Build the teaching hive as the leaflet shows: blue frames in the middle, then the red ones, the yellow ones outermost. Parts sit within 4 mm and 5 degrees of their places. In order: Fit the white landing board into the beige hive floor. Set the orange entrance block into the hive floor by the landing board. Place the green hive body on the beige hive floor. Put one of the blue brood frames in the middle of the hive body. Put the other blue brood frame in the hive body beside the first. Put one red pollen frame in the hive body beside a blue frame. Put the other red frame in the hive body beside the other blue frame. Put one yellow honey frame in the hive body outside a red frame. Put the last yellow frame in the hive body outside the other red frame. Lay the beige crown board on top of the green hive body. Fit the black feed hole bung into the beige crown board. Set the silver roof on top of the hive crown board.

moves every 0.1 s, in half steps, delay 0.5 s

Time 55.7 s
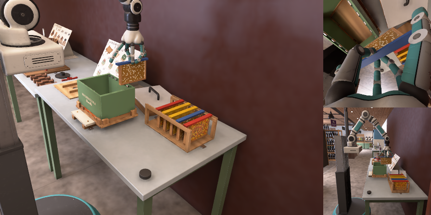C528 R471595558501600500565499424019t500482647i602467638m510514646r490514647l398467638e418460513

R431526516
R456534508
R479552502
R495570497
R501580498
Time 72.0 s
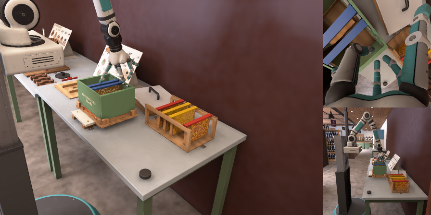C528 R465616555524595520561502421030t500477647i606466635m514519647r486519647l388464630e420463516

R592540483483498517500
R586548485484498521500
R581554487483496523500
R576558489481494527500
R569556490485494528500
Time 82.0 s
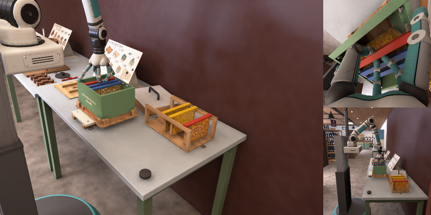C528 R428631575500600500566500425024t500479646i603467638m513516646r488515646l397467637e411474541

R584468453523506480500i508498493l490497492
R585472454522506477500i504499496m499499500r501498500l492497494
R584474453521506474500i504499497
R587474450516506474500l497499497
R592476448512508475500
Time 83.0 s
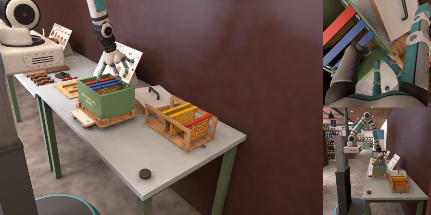C528 R459616560527593526561505421030t500477646i607465634m514519647r486519647l388464630e418463519

R594510449491502491500
R592516450492502494500
R590520449492500494500
R590526449488498501500
R589530451486498511500
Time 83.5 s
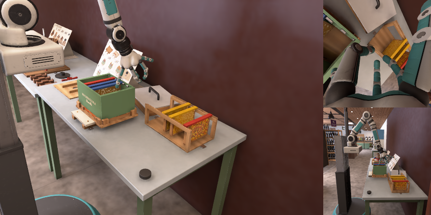C528 R486614546541588525557497418030t500477646i612464630m514519647r486518647l387463629e427464511

R589532451484498519500
R589534451485496524500
R587534450486494526500
R583536455487492529500
R574532459488494530500
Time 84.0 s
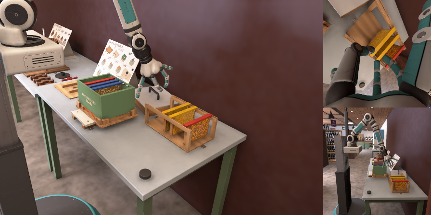C528 R512619533544588517557487419030t500477646i613464629m514519647r486518647l387463629e440473506

R565528464490494526500
R561524469494494523500
R559526468496498518500
R554524470498502510500
R542520475498502504500
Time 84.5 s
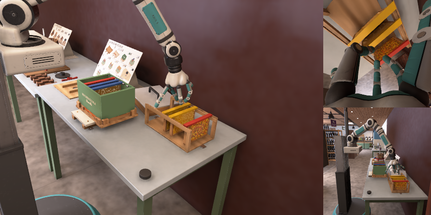C528 R535629520521598506563491423030t500477646i613464629m514519647r486518647l387463629e456492501

R530514483500502500500
R512506492
hold
hold
hold
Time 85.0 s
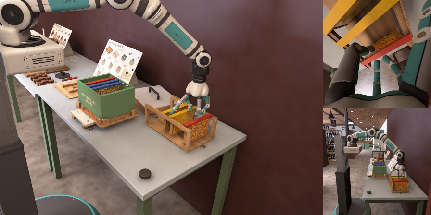C528 R552638510500600500567500425030t500477646i613464629m514519647r486518647l387463629e467519497

hold
R499496502
hold
R497498501
hold
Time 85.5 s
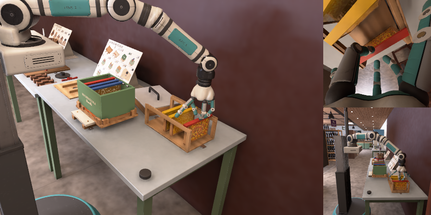C528 R556640508500600500566500425030t500477646i613464629m514519647r486518647l387463629e468526495

hold
R496512500
R493526501498502499500
R496530500
R496522500500500500500
R496510498
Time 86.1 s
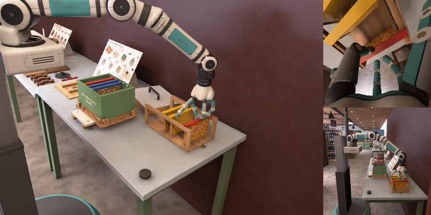C528 R556640508500600500566500425030t500477646i613464629m514519647r486518647l387463629e468526496

R498502499
hold
Rt500501501m499498500r502498500
Rt500504501m497495500r504495500
hold
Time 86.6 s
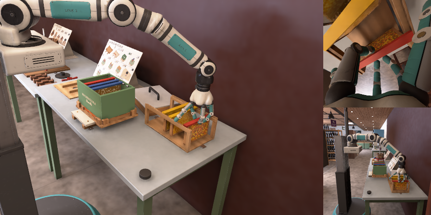C528 R555646508500600500565500424030t500477646i613464629m514519647r486518647l387463629e469530496

Rt500506500m496495500r504495500
Rt500506499m496495499r504495499
Rt500502499m499498499r502498499
Rt500504497i497501503m498497497r502496497l502501502
Ri494501505l505502504
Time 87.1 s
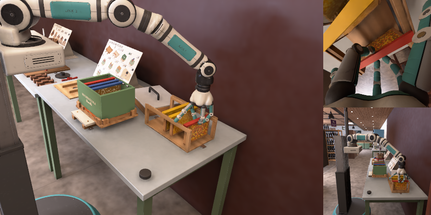C528 R556646508500600500565500424025t500479647i613464629m512517647r488516647l387463629e469531496

R496494500l506502505
R497476501i495501504m500497499l506502505
R498454499i495502504r500497499
R498432499i495502504l504501503
R498416499i495502503r500496499l504501503
R497410501
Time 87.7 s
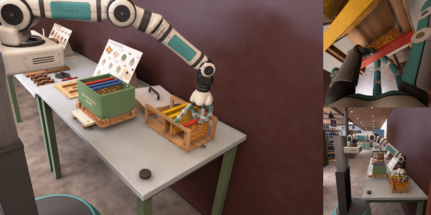C528 R556647508500600500565500424019t500481647i611464631m510514646r491514647l389464631e469531496

R496414500
R488426503
R474440508
R451452519
R429458529
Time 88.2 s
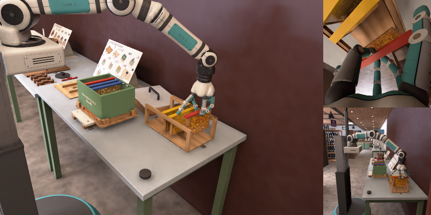C528 R556633508500600500566500424019t500481647i603466637m510514646r490514647l396466636e468520496

R414460533
R407462534i500500501m501497499r500496498
R404464537
R404466537
R404466535
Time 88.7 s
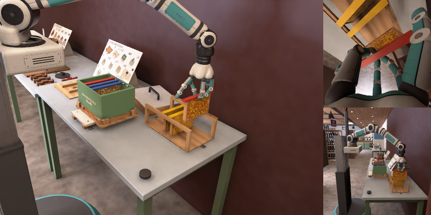C528 R550615510500600500565500424019t500481647i601467638m510514646r490514647l398467638e462502496

R404468537
R404470537
R404472537
R404476537
R404480537
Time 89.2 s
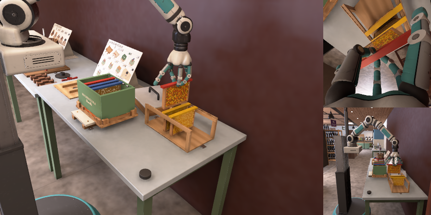C528 R525605520501600500565499424019t500481647i602467638m510514646r490513647l398467638e448479501

R403482539
R403486539
R403492539
R403498539
R405504540
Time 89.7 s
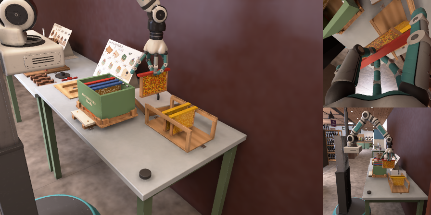C528 R499598531501600500566499424019t500481647i602467638m510514646r490513647l398467638e430464504

R405508540
R408514537
R414518533
R435526525
R460536515
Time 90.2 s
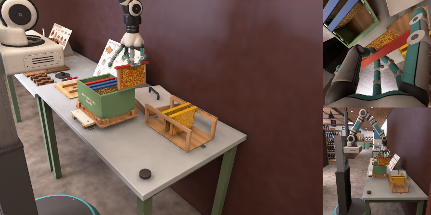C528 R472596543501600499565499424019t500481647i601467638m510514646r490513647l398467638e415457506

R482556505
R496572498
R502580496
R501578498
R499564497
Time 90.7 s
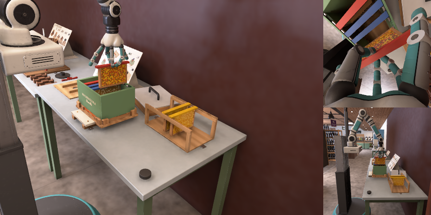C528 R449601553501600499565499424019t500481647i601467638m510514646r490513647l398467638e407455511

R498544495
R500520496
R499504497
R499498497
hold
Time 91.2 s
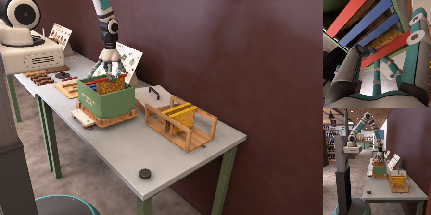C528 R447620554500600499565499424019t500481647i601467638m510514646r490513647l398467638e418465523

hold
hold
R502498496
R503498495
hold
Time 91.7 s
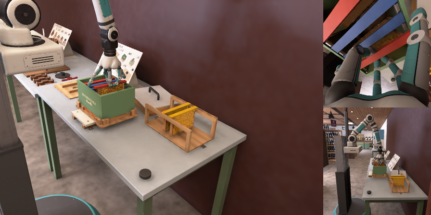C528 R446627554500600500565500424019t500481647i601467638m510514646r490513647l398467638e421469527

hold
R499498497
hold
R499502497
R500506496
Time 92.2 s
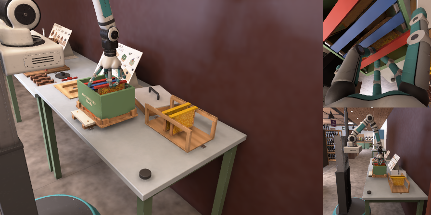C528 R447627554500600500565500424019t500481647i601467638m510514646r490513647l398467638e422469527

R500510496
R499514497
R499514497
R499512497
R499508497t500503499m500499500r500498500
Rt500499500m500499500r500499500
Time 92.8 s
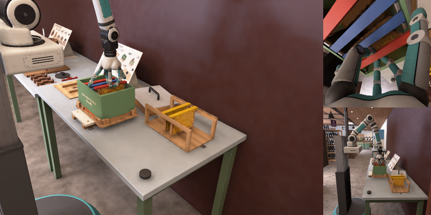C528 R447628554500600500565500424019t500481647i601467638m510514646r490513647l398467638e422470527

R500500496m500501500r500501500
Rt500499500m501501500r499501500
Rt500499500
R499500497t500499500m501501500r499501500
Rt500498500m501501500
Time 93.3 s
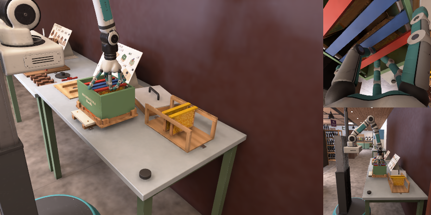C528 R447631554500600500566500424019t500481647i603467637m510514646r490514647l397467637e424472529

Ri497501502l502501501
Rt500498500
Rl502501502
Rt500498500i496501503
Rl503501502
Rl503501502
R502492496t500495501m502502500r498502500l502501501
R504476495501500498500l503501502
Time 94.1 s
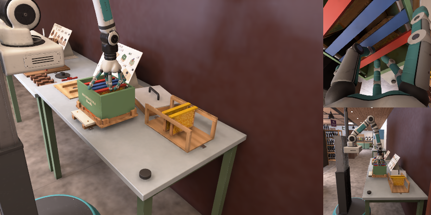C528 R447631554500600500565500424024t500479646i603466637m512516647r489515647l397466637e424472529

R517464492504500495500t500498501i497501502
R537460486510502492500t500501500i505498496r498502500l495498496
R559460481514506484500t500502500i508497493m500501500l491497493
R574460479517506477500i509497493l491497493
R581462478519506473500t500501500i509498493l493498494
R580468475519504473500i506498495l495498496
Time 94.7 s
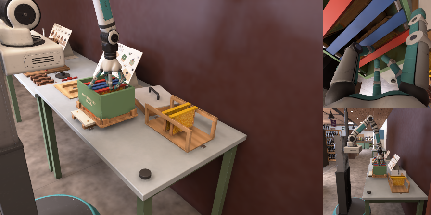C528 R447629553501600500565500424028t500475647i600467639m513517647r488516647l399467638e423471527

R583476477517504473500i504499497
R591484476513504473500
R597496472509504476500
R597510472505504480500
R594522477497502492500
